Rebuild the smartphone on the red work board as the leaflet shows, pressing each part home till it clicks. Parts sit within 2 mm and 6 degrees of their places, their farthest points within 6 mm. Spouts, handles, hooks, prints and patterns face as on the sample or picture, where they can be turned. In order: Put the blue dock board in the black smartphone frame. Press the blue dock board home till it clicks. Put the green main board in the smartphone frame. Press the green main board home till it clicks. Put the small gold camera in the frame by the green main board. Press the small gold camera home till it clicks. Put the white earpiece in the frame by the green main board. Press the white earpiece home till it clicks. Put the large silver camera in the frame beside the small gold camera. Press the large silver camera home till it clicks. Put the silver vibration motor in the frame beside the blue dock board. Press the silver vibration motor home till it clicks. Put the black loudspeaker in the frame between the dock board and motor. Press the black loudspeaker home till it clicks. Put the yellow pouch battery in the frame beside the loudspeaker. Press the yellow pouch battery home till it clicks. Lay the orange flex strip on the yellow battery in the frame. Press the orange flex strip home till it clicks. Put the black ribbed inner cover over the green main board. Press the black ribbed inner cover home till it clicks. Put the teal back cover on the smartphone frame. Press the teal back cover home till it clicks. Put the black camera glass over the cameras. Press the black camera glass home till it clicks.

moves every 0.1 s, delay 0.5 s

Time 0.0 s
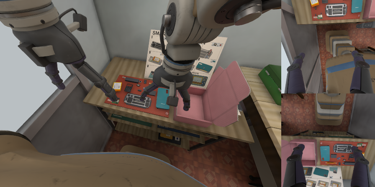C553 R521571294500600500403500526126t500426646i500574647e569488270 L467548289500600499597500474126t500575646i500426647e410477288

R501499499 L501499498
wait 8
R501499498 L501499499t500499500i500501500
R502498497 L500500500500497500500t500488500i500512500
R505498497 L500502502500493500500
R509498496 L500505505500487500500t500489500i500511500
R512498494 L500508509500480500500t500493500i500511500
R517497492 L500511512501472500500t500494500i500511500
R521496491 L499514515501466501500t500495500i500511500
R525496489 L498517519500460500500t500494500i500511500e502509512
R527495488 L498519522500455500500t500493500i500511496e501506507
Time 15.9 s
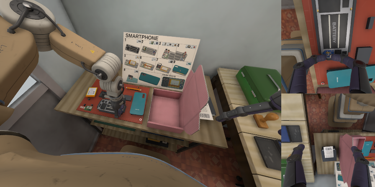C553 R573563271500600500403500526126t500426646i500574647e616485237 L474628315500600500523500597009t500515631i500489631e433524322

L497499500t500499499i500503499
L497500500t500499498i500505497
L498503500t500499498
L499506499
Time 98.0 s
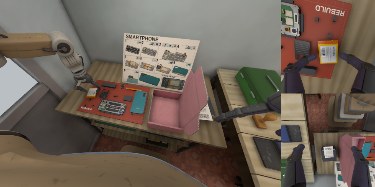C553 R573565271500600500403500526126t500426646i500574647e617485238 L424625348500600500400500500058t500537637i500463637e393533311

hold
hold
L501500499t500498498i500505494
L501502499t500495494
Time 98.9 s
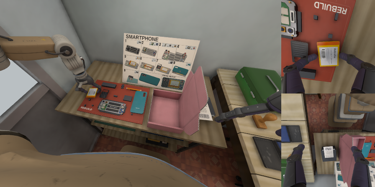C553 R573565271500600500403500526126t500426646i500574647e617485238 L424629348500600500400500501056t500537636i500464636e394535311

L500499498t500495498i500506498
L500497498t500494496i500506498
L501494498500501500500e502494501
L505491495500507500500
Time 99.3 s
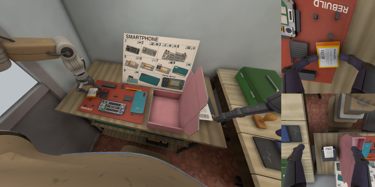C553 R573565272500600500403500526126t500426646i500574647e617485238 L424630349500600500400500501050t500535633i500468631e394535312

L511489491500515500500t500496498i500507498
L521490485500528500500
L531493479500541500500
L538496474500550500500t500495499i500509498
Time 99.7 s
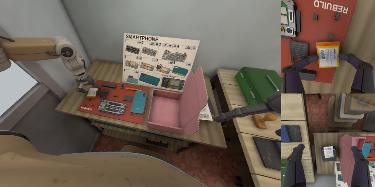C553 R573565272500600500403500526126t500426646i500574647e617485238 L424629348500600500400500501049t500534634i500469631e394535311

L541497472500555500500e519494512
L542498471500556500500t500493498i500510497e525493513
L541498471500555500500i500511496
L539499472500552500500
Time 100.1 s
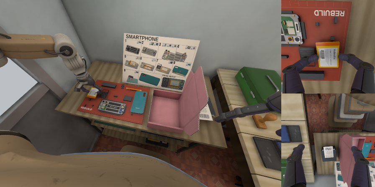C553 R573564271500600500403500526126t500426646i500574647e617485237 L429626345500600500403500524049t500534632i500469631e394532312

L534498476500547500500t500492498i500512496
L525498482499534500500
L516499488499522500500
L507499493500510499500
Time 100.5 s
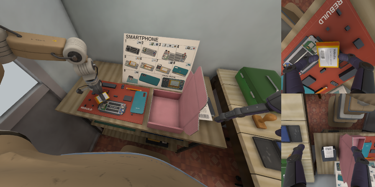C553 R573565272500600500403500526126t500426646i500574647e617485238 L446626334500600501448499586048t500534632i500469631e402530316

L502499497500503499500
hold
hold
hold
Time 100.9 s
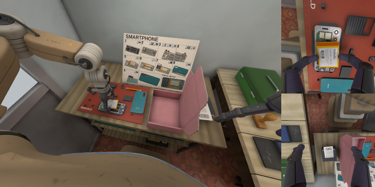C553 R573565271500600500403500526126t500426646i500574647e617485238 L460625324500600500513500599048t500533632i500469631e414529320

hold
L498498499
hold
hold
